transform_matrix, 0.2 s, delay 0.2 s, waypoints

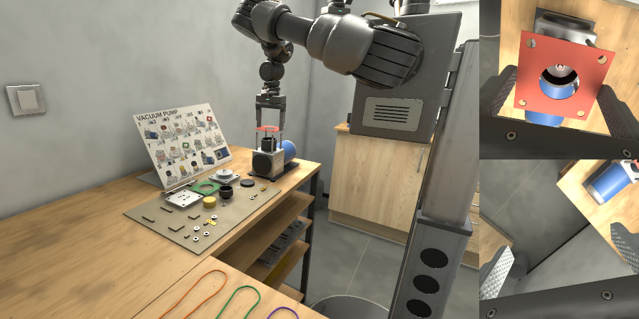R 337 -304 532, 1 1 -100, 53 85 1, 110. L 474 -47 212, 0 0 -100, 100 -3 0, 91. Base. Camera -8 886 444, 53 -78 -34, -83 -56 0
right matrix: -0.848 0.529 0.005 0.337 0.529 0.848 0.006 -0.304 -0.001 0.008 -1.000 0.532; gripper: 0.110
left matrix: 0.034 0.999 -0.003 0.474 0.999 -0.034 0.004 -0.047 0.004 -0.003 -1.000 0.212; gripper: 0.091
base: 0.000 0.000 0.000

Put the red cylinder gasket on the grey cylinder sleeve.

right matrix: -0.853 0.521 0.002 0.338 0.521 0.853 0.002 -0.302 -0.001 0.003 -1.000 0.532
left matrix: 0.041 0.999 0.002 0.475 0.999 -0.041 0.001 -0.046 0.001 0.002 -1.000 0.210; gripper: 0.086
